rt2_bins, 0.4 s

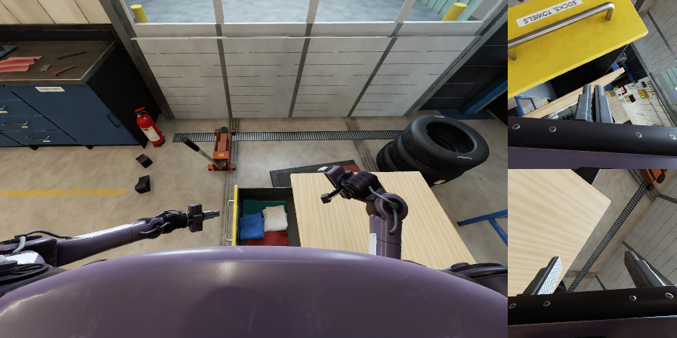R 448 -297 1016, 55 0 -84, 66 62 43, 88. L 367 173 837, 32 -83 -46, 85 5 52, 3. Base. Head 0 58. Camera 123 1 1618, 53 0 -85, 0 -100 0

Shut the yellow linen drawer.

0 130 115 130 126 126 134 44 126 125 125 123 128 121 240 128 128 128 128 128
